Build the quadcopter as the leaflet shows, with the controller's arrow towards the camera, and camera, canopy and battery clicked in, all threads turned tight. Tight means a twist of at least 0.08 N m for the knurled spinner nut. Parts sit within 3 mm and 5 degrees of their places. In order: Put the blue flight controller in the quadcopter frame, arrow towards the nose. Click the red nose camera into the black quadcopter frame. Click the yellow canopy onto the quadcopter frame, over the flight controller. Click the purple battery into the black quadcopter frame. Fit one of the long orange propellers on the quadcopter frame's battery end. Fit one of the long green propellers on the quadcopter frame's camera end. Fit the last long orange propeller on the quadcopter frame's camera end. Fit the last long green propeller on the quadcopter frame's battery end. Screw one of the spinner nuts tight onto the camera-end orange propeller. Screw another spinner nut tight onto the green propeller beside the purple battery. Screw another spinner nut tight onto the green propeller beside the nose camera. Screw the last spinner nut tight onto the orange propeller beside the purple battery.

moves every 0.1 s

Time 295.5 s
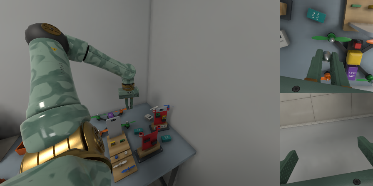C526 R609594180499600500449500586110e579534114 L484582367500600500404500473015e433495327 E560526

hold
hold
hold
L492505512500485500500e497508505
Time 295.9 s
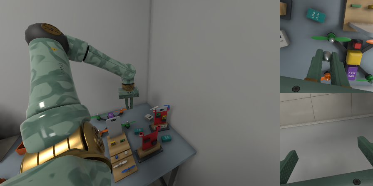C526 R609594180499600500449500586110e579534114 L484582367500600500404500473015e433495327 E560526

L484510525500469500500e500509509
L480514533500461500500e506507510
L479514535501458501500e505510512
L479514535501457501500e505512513
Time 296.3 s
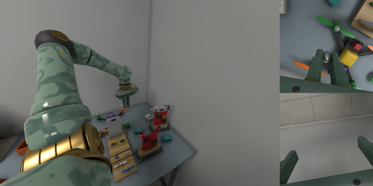C526 R609594180499600500449500586110e579534114 L477587379500600500429500429015e434500331 E560526

L478514535501457501500e504514514
L478514535501457500500e501519514
L479515536502457500500e499523515
L479516535501458501500e505522516
